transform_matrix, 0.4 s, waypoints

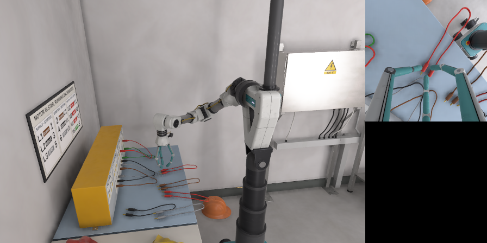R 463 -272 894, 1 -1 -100, -30 96 -1, 26, tips 0 -19 199, 16 10 199, -16 10 199. Base. Camera 477 1030 1675, -10 -93 -36, -99 11 -3
matrix: -0.955 -0.296 0.007 0.463 -0.296 0.955 -0.005 -0.272 -0.005 -0.007 -1.000 0.894; gripper: 0.026; thumb: 0.000 -0.019 0.199; index: 0.016 0.010 0.199; middle: -0.016 0.010 0.199
base: 0.000 0.000 0.000

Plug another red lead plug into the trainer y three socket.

matrix: -0.952 -0.305 -0.004 0.463 -0.305 0.952 -0.003 -0.270 0.005 -0.001 -1.000 0.860; thumb: 0.000 -0.020 0.199
